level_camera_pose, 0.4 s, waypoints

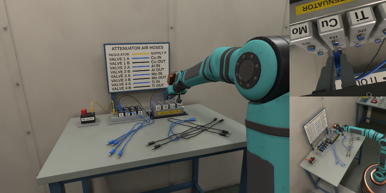R 162 256 1030, -19 59 79, -97 0 -23, 11. Camera 380, -1 24 97, 100 4 0
R540564507481559579403500477011

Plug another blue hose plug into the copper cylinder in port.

R540564508481559579403500477000
